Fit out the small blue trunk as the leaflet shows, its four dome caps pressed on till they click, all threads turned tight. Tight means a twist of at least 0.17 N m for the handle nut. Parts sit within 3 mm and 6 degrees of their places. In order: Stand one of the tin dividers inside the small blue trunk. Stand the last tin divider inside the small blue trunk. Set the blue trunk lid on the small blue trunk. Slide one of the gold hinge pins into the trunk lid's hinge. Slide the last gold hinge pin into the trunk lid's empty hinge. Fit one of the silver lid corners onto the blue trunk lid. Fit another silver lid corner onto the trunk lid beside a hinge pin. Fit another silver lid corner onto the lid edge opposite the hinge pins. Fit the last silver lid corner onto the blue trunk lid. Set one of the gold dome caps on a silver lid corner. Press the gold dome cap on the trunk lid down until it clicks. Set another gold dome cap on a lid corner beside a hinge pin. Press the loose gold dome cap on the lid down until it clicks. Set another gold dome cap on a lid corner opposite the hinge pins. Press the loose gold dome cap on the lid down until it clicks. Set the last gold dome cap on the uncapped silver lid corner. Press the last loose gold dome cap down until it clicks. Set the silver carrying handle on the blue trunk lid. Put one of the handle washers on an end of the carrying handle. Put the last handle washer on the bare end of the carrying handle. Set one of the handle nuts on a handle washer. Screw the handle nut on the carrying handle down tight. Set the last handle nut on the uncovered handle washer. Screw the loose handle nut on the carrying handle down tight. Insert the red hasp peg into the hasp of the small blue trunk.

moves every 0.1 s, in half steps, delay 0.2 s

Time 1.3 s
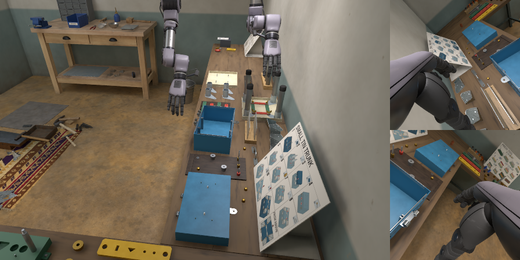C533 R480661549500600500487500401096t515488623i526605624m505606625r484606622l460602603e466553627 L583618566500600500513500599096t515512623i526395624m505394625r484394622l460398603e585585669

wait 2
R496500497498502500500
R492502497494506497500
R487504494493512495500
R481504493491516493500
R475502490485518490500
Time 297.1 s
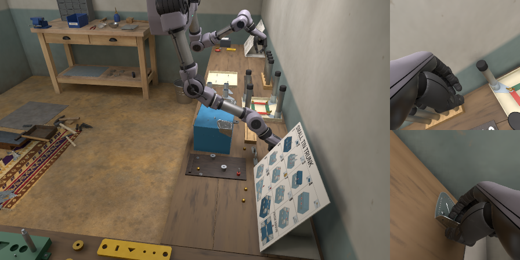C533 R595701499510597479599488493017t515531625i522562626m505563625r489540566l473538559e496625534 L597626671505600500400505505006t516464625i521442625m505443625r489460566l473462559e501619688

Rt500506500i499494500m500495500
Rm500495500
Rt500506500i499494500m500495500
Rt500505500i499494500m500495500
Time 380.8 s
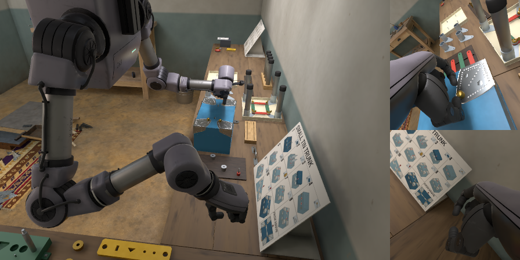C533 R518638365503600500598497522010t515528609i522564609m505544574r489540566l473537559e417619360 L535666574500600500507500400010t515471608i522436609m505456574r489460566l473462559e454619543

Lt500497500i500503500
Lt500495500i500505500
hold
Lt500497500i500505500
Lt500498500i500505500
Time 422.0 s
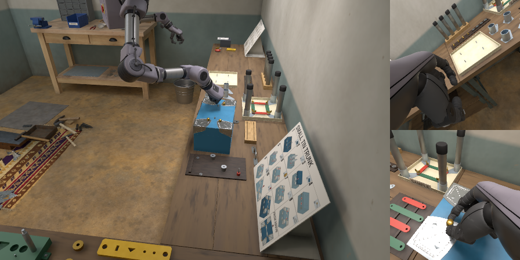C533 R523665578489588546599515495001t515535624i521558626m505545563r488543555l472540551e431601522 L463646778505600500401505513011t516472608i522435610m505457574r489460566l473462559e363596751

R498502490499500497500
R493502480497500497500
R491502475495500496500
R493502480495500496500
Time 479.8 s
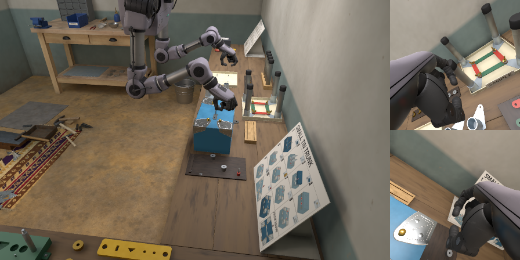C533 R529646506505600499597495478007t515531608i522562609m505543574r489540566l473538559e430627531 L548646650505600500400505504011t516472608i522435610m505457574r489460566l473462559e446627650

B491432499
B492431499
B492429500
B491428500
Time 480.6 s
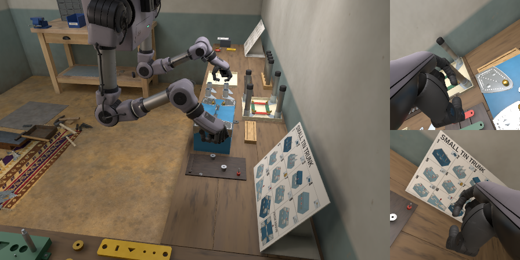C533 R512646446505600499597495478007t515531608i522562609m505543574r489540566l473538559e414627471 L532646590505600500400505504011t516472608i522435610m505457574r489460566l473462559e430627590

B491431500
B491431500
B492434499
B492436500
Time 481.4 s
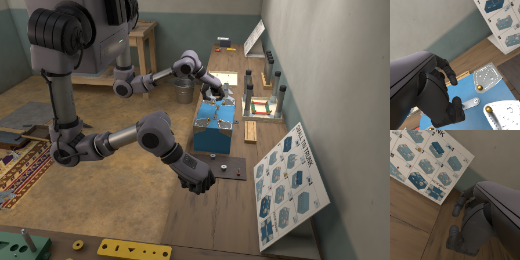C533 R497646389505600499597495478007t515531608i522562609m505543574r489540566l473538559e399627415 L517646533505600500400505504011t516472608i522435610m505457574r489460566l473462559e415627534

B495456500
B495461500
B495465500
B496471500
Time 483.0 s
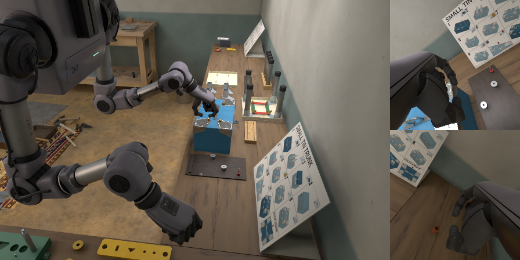C533 R489646358505600499597495478007t515531608i522562609m505543574r489540566l473538559e390627383 L509648501505600500400505508011t516472608i522435610m505457574r489460566l473462559e406627502

L495586452500544502500
L495596448500548502500
L495594450500548502500
L495592450500546502500
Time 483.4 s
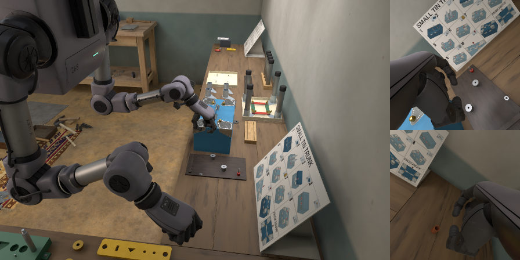C533 R489646358505600499597495478007t515531608i522562609m505543574r489540566l473538559e390627383 L507665491503600500407503538011t516472608i522435610m505457574r489460566l473462559e405627500

L495592448500546502500
L495592450500546502500
L495590454500544502500
L497580468500530502500
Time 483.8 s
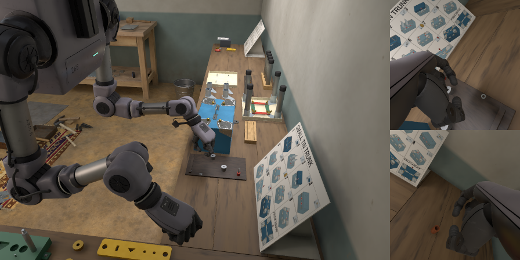C533 R489646358505600499597495478007t515531608i522562609m505543574r489540566l473538559e390627383 L506686480500600500426500568011t516472608i522435610m505457574r489460566l473462559e410628496

L498568484500514500500
L497542496
L500512500500502500500
L500500500
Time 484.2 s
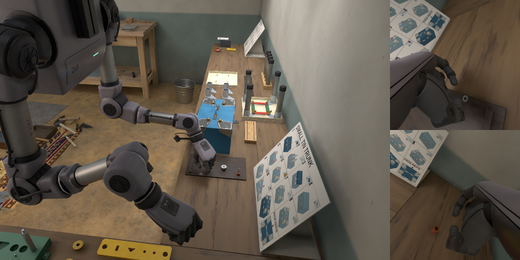C533 R489646358505600499597495478007t515531608i522562609m505543574r489540566l473538559e390627383 L505700475500600500437500578011t516472608i522435610m505457574r489460566l473462559e416628495

hold
L498502500
L496510503
L497518507
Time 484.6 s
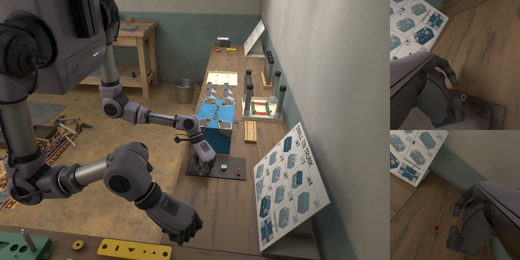C533 R489646358505600499597495478007t515531608i522562609m505543574r489540566l473538559e390627383 L505700475500600500437500578011t516472608i522435610m505457574r489460566l473462559e416628495

L497520505
L498518502502500498500
L500516500
L500512500500500500500
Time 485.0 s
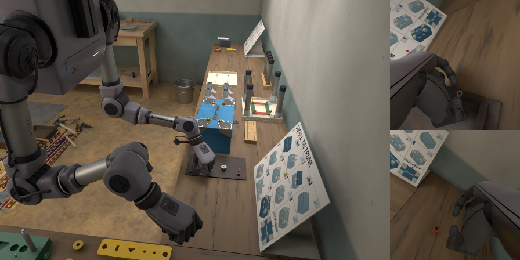C533 R489646358505600499597495478007t515531608i522562609m505543574r489540566l473538559e390627383 L505704476500600500437500578011t516472608i522435610m505457574r489460566l473462559e416628496

hold
hold
Lt499500501
hold
Lt499498501i500502500
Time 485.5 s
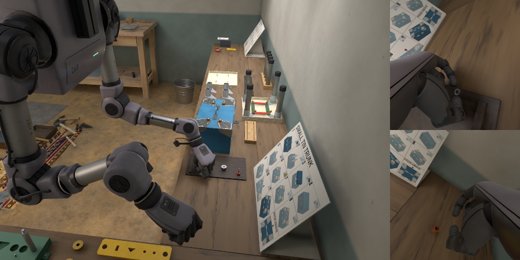C533 R489646358505600499597495478007t515531608i522562609m505543574r489540566l473538559e390627383 L505706476500600500437500578011t516472608i522435610m505457574r489460566l473462559e417628496

Lt499495501i499505500
Li499505500
Li500500499
Li500499499
Lt500499500
Lt500498501
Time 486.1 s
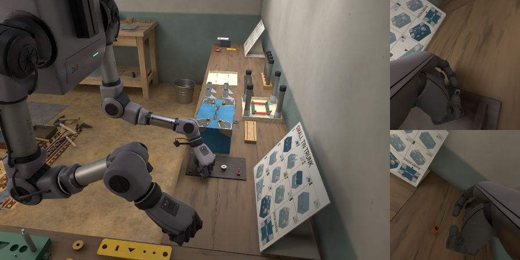C533 R489646358505600499597495478007t515531608i522562609m505543574r489540566l473538559e390627383 L505706476500600500437500578005t515467608i522437610m505457574r489460566l473462559e417628496

hold
Lt500497501
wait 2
Lt500499501
hold
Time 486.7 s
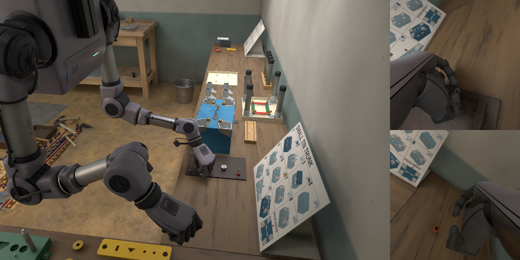C533 R489646358505600499597495478007t515531608i522562609m505543574r489540566l473538559e390627383 L505706476500600500437500578002t516464608i522436610m505457574r489460566l473462559e417628496

Lt500499501
Lt500498500
hold
hold
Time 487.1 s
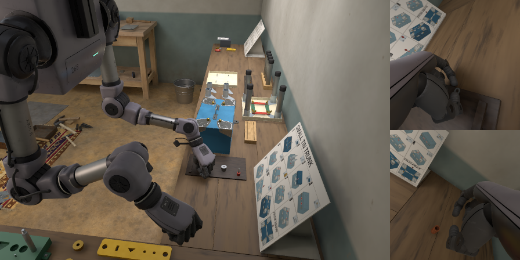C533 R489646358505600499597495478007t515531608i522562609m505543574r489540566l473538559e390627383 L505706476500600500437500578001t516463608i522436610m505457574r489460566l473462559e417628496

Lt500499501
hold
Lt500499501
Lt500498501
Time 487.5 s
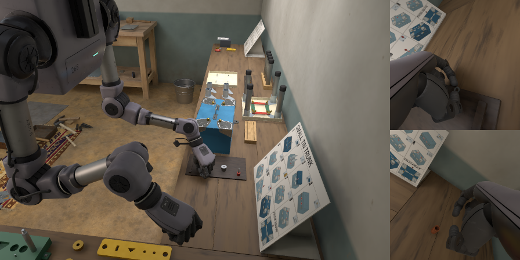C533 R489646358505600499597495478007t515531608i522562609m505543574r489540566l473538559e390627383 L505706476500600500437500578000t516461608i522436610m505457574r489460566l473462559e417628496

hold
hold
Lt500498501
hold
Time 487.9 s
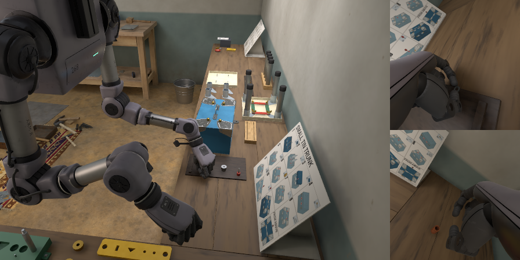C533 R489646358505600499597495478007t515531608i522562609m505543574r489540566l473538559e390627383 L505706476500600500437500578000t516459608i522436610m505457574r489460566l473462559e417628496

Lt500502500i500501499
Lt500501499i500504498m500500498r500500498l500500499
Lt500500498m500500497r500500497l500500497
Lt500499499i500504499m500500497r500500497
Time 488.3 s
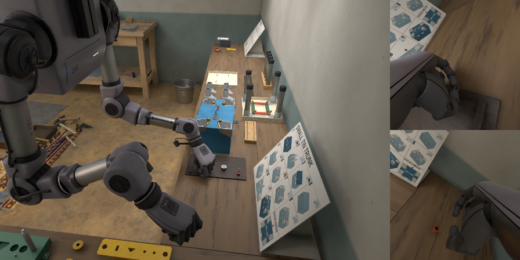C533 R489646358505600499597495478007t515531608i522562609m505543574r489540566l473538559e390627383 L505706476500600500437500578000t516458608i522437609m505457574r489460566l473462559e417628496

Lt500500501i500502499m500500497r500500497l500500498
Li500501500m500500497r500500497l500500498
Lm500500497r500499498l500499498
hold
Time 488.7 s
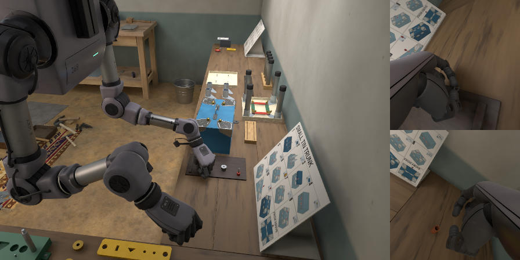C533 R489646358505600499597495478007t515531608i522562609m505543574r489540566l473538559e390627383 L505706476500600500437500578000t516459607i522438609m505457570r489460562l473462556e417628496

Lt500500499i500502499
L500494500t500499499i500503499r500499499
L500484500m500499499l500500499
L500466500t500499500i500501500
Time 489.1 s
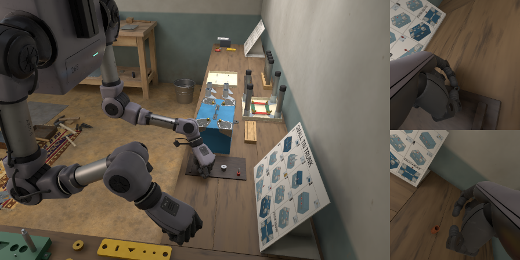C533 R489646358505600499597495478007t515531608i522562609m505543574r489540566l473538559e390627383 L505706476500600500437500578000t516459607i522438609m505457568r488459561l473461554e417628496

L500446502
L504426516500496500500m500500501l500500501
L508412531500492500500
L511410549500490500500
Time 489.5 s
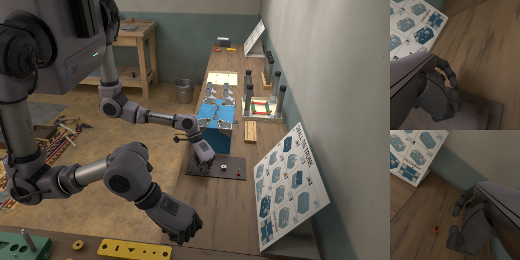C533 R489646358505600499597495478007t515531608i522562609m505543574r489540566l473538559e390627383 L505696476500600500437500578000t516459608i522439609m505456567r488458560l473461554e413628497

L513412561500488500500i500502499
L516416566500486502500t501498499m500500499l500500499
L516418570498486502500t501497499i500503499m500500498r500500499
L516422572498486500500l500499498
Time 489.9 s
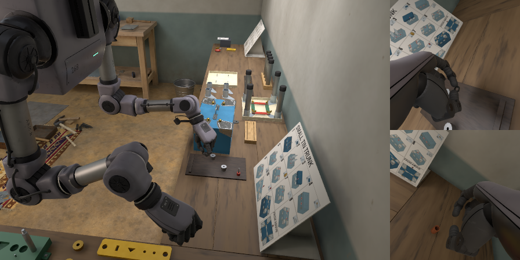C533 R489646358505600499597495478007t515531608i522562609m505543574r489540566l473538559e390627383 L507677488501600501431500572000t516459608i522439609m505456568r488458560l473461555e412627509

L517424578500484500500m500500498r500500498
L518432580500482500500
L518434582500482500500
L519440588500482500500t500498499i500501499m500500501r500500501
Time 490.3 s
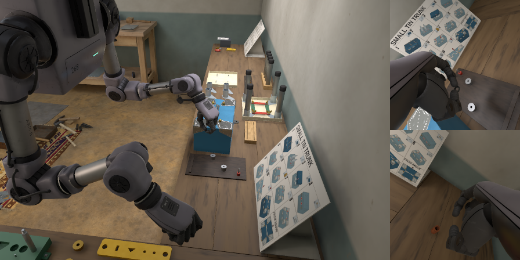C533 R489646358505600499597495478007t515531608i522562609m505543574r489540566l473538559e390627383 L511660504500600501423500563000t516459608i522439609m505456565r488458558l472461553e414620534

L521448592500482500500l500501501
L522458598500480500500m500500502r500500502
L522470600498478500500l500501502
L523484606500478500500
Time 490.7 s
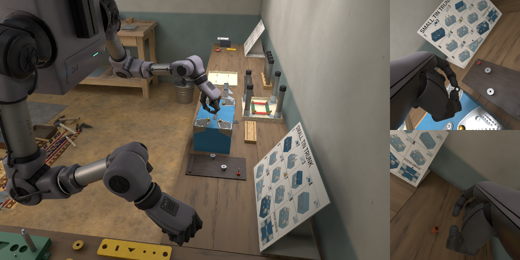C533 R489646358505600499597495478007t515531608i522562609m505543574r489540566l473538559e390627383 L515647523500600501415500552000t516459608i522439609m505456566r488458559l473461553e417600562

L523498606500478498500
L523512604500478498500
L523524604500478500500
L522536598502480500500
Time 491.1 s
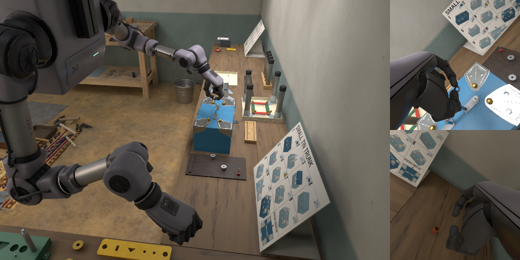C533 R489646358505600499597495478007t515531608i522562609m505543574r489540566l473538559e390627383 L520645546500600500407500537000t516459608i522438609m505456567r488458560l473462555e421578576

L521544594502480498500
L518556586502482500500i500502500
L516562568502486500500
L511562533502492500500t501497498i500503499m500500499r500500499l500499499
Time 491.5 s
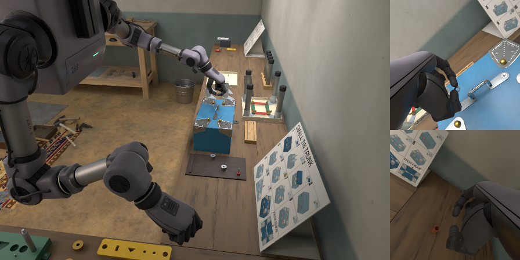C533 R489646358505600499597495478007t515531608i522562609m505543574r489540566l473538559e390627383 L525653567500600500403500522000t515459608i522438609m505456567r488458560l473462555e423585572

L506554501502496500500l500499498
L503534490m500500498r500500498
hold
Lt501498499i500502499m500501500r500501500
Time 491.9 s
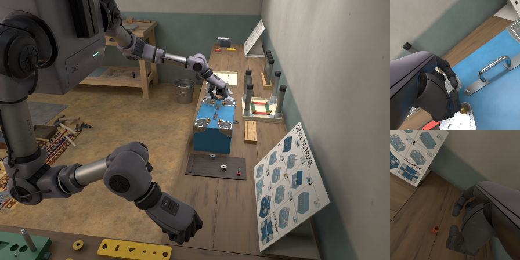C533 R489646358505600499597495478007t515531608i522562609m505543574r489540566l473538559e390627383 L527665573500600500401500517000t516459608i522439610m505456566r488458559l472461553e426595565

Lm500500501r500500501l500500501
Lm500500502r500500502
L501504494t500498499
L505508489
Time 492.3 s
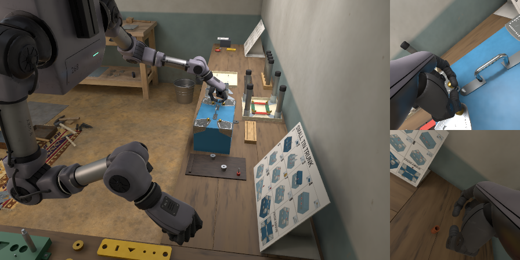C533 R489646358505600499597495478007t515531608i522562609m505543574r489540566l473538559e390627383 L527665573500600500401500517000t516459608i522439610m505456566r488459559l472461553e426596564

L504510485
L504508485
L503508492
L502508498
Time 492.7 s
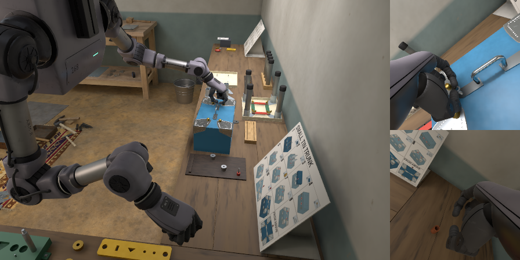C533 R489646358505600499597495478007t515531608i522562609m505543574r489540566l473538559e390627383 L527667571500600500401500517000t516459608i522439610m505456567r488458560l472461554e426599562

L498508500
L498508500
hold
hold
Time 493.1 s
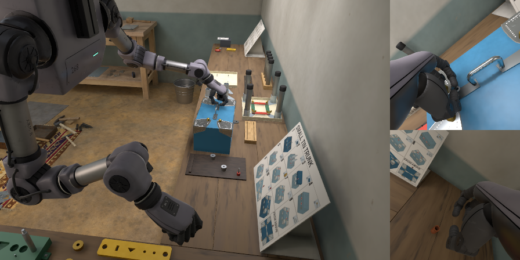C533 R489646358505600499597495478007t515531608i522562609m505543574r489540566l473538559e390627383 L528669570500600501401500517000t516459607i522438610m505456567r488458560l472461554e426600561

L500496500
L500486500i500503498
L499482506
L498484512i500502499
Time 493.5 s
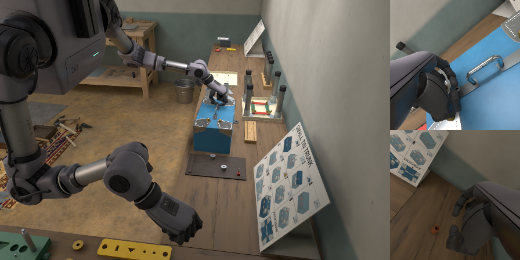C533 R489646358505600499597495478007t515531608i522562609m505543574r489540566l473538559e390627383 L528668570500600501401500517000t516459607i522438610m505456567r488458560l472461554e426599562

L497490510
Ll500501501
hold
hold
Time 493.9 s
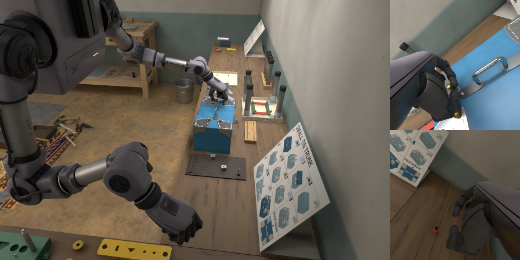C533 R489646358505600499597495478007t515531608i522562609m505543574r489540566l473538559e390627383 L527665572500600501401500517000t516459608i522439609m505456567r488458560l473461554e426596564

L501504496
L503508493
L503510492
L503510492
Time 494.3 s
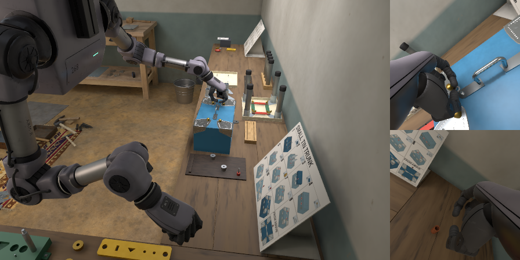C533 R489646358505600499597495478007t515531608i522562609m505543574r489540566l473538559e390627383 L527666571500600501401500517000t516459608i522439609m505456567r488458560l473462555e426597563

L501510496
L500510498
L500508500
L500506500
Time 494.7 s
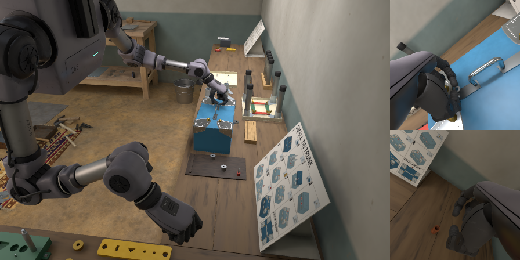C533 R489646358505600499597495478007t515531608i522562609m505543574r489540566l473538559e390627383 L528668570500600501401500517000t516459608i522439609m505456567r488458560l473462555e427599561

L500506500
hold
hold
L500494500i500503498l500500499
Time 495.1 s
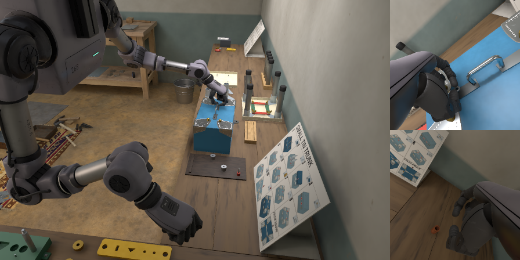C533 R489646358505600499597495478007t515531608i522562609m505543574r489540566l473538559e390627383 L528669570500600501401500517000t516459607i522438609m505456567r488458560l473462555e427600561

L498486500i500504498m500500499r500500499l500499499
L499482506t501497499m500500498r500500498l500499498
L498484512i500503499
L497490510t501498499i500501500
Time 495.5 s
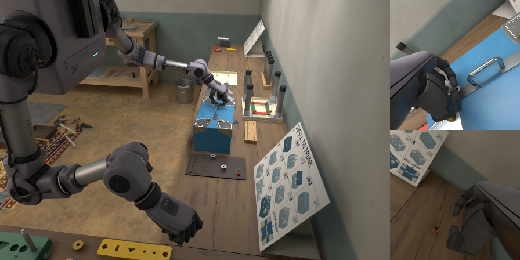C533 R489646358505600499597495478007t515531608i522562609m505543574r489540566l473538559e390627383 L528667570500600501401500517000t516459608i522439609m505456567r488458559l473461554e426598562

L499496504m500500501r500500501l500500501
Lm500500502r500500502
Li500502499
hold
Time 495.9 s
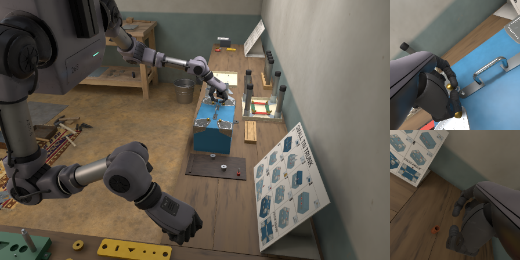C533 R489646358505600499597495478007t515531608i522562609m505543574r489540566l473538559e390627383 L527665572500600501401500517000t516459608i522439609m505456566r488458559l472461553e426596564

L501504496
L501510494
L503512492
L503510492
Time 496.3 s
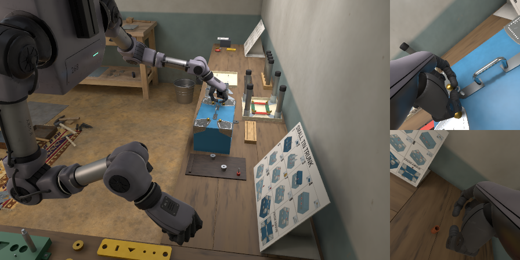C533 R489646358505600499597495478007t515531608i522562609m505543574r489540566l473538559e390627383 L527666571500600501401500517000t516459608i522439609m505456567r488458560l472461554e426597563

L501508496
L500508498
L500508500
L500508500
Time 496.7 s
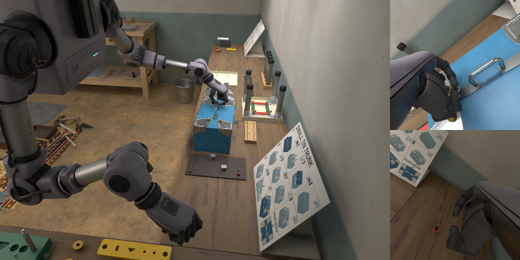C533 R489646358505600499597495478007t515531608i522562609m505543574r489540566l473538559e390627383 L528668570500600501401500517000t516459608i522439609m505456567r488458560l472461554e427599561

hold
hold
L500496500t500498500l500501501
L500486500i500503499
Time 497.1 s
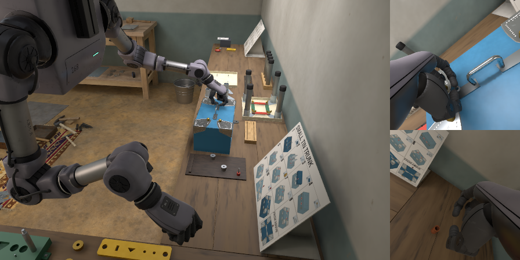C533 R489646358505600499597495478007t515531608i522562609m505543574r489540566l473538559e390627383 L528669570500600501401500517000t516459607i522439609m505456567r488458560l472461554e427600561

L499482506t500497499m500500499r500500499l500500499
L496484513t500498499i500502499l500500499
L497490510m500500501r500501500
Lr500500501l500500501
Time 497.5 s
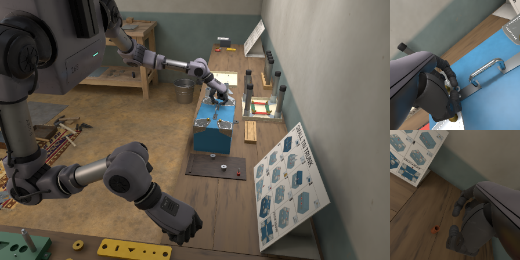C533 R489646358505600499597495478007t515531608i522562609m505543574r489540566l473538559e390627383 L528666571500600501401500517000t516459608i522439609m505456567r488458559l473461554e426597563

Lr500500501
hold
hold
L499504496
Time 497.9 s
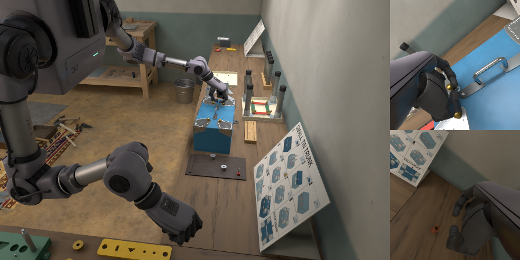C533 R489646358505600499597495478007t515531608i522562609m505543574r489540566l473538559e390627383 L527665572500600501401500517000t516459608i522439609m505456568r488459560l473461554e426596564

L501508494
L501510492
L501510492
L501510496
L500510498
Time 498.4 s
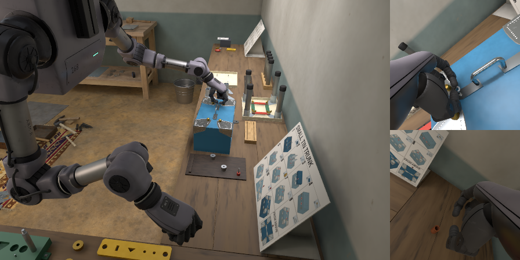C533 R489646358505600499597495478007t515531608i522562609m505543574r489540566l473538559e390627383 L528667570500600500401500517000t515459608i522439609m505456568r488459560l473461554e426599562

L500508500
L500508500
hold
hold
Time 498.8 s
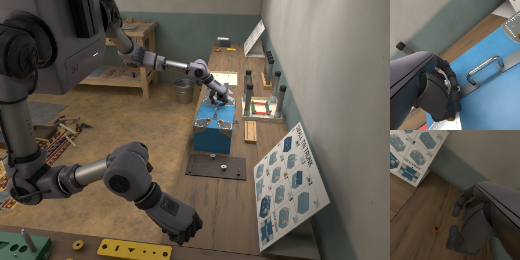C533 R489646358505600499597495478007t515531608i522562609m505543574r489540566l473538559e390627383 L528668570500600501401500517000t516459607i522439609m505456568r488459560l473461554e427600561

L498496500
L498486500t501497500i500503499m500500499r500500499
L499482506t501497499m500500498l500500499
L498484512i500502499
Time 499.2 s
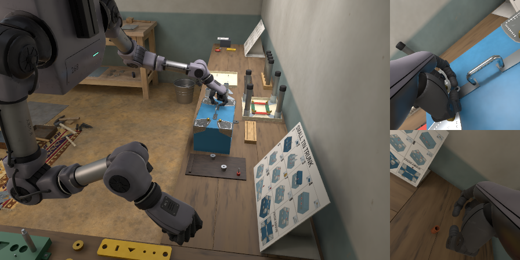C533 R489646358505600499597495478007t515531608i522562609m505543574r489540566l473538559e390627383 L528668570500600501401500517000t516459608i522439609m505456568r488459560l473461554e426599562

L499490510t501498499
Lm500500501r500500501
L500500500t500498499l500500501
hold
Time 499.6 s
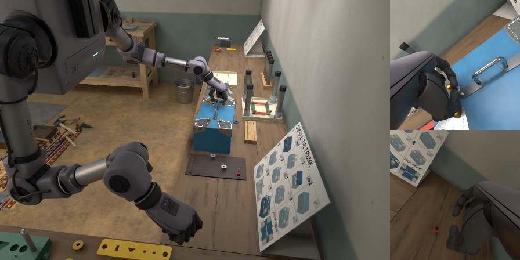C533 R489646358505600499597495478007t515531608i522562609m505543574r489540566l473538559e390627383 L527665572500600501401500517000t516459608i522439609m505456566r488459559l473461554e426596564

hold
L498508500
L496514501
L496514501
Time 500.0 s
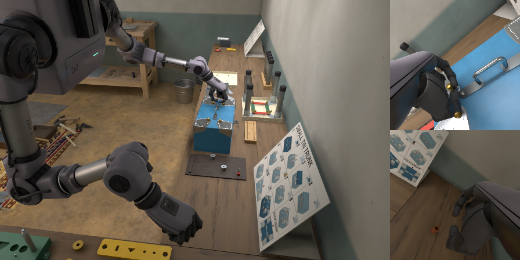C533 R489646358505600499597495478007t515531608i522562609m505543574r489540566l473538559e390627383 L527665572500600501401500517000t516459608i522439609m505456567r488459560l473461554e426597564

L500510500
L502508500
L500508500
hold
